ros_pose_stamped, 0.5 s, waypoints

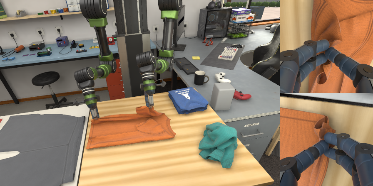R 428 -297 54, 0 0 -100, -98 -20 0, 0, tips 0 -5 145, 12 6 147, -12 2 146. L 473 0 113, 0 0 -100, 100 -1 0, 0, tips 0 6 145, 12 -5 147, -12 -5 147. Base. Camera 1134 -121 632, -83 9 -55, 15 99 -7
right_pose: {position: {x: 0.4281, y: -0.2973, z: 0.0535}, orientation: {x: 0.775, y: -0.632, z: 0.000, w: 0.002}}
right_gripper: {position: 0.0000}
right_thumb: {thumb_x: 0.0000, thumb_y: -0.0050, thumb_z: 0.1447}
right_index: {index_x: 0.0115, index_y: 0.0056, index_z: 0.1469}
right_middle: {middle_x: -0.0115, middle_y: 0.0022, middle_z: 0.1456}
left_pose: {position: {x: 0.4727, y: -0.0004, z: 0.1134}, orientation: {x: -0.710, y: -0.704, z: 0.000, w: 0.001}}
left_gripper: {position: 0.0000}
left_thumb: {thumb_x: 0.0000, thumb_y: 0.0064, thumb_z: 0.1453}
left_index: {index_x: 0.0115, index_y: -0.0045, index_z: 0.1468}
left_middle: {middle_x: -0.0115, middle_y: -0.0047, middle_z: 0.1474}
base: {forward: 0.0000, left: 0.0000, turn_left: 0.000}

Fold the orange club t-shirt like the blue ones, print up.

right_pose: {position: {x: 0.4419, y: -0.2989, z: 0.0431}, orientation: {x: 0.777, y: -0.629, z: -0.002, w: 0.007}}
right_gripper: {position: 0.0005}
right_thumb: {thumb_x: 0.0000, thumb_y: 0.0199, thumb_z: 0.1293}
right_index: {index_x: 0.0115, index_y: -0.0162, index_z: 0.1351}
right_middle: {middle_x: -0.0115, middle_y: -0.0154, middle_z: 0.1356}
left_pose: {position: {x: 0.5155, y: -0.0045, z: 0.0756}, orientation: {x: -0.710, y: -0.705, z: -0.002, w: -0.005}}
left_thumb: {thumb_x: 0.0000, thumb_y: -0.0203, thumb_z: 0.1288}
left_index: {index_x: 0.0115, index_y: 0.0170, index_z: 0.1351}
left_middle: {middle_x: -0.0115, middle_y: 0.0180, middle_z: 0.1348}
base: {forward: 0.0000, left: 0.0005, turn_left: 0.001}
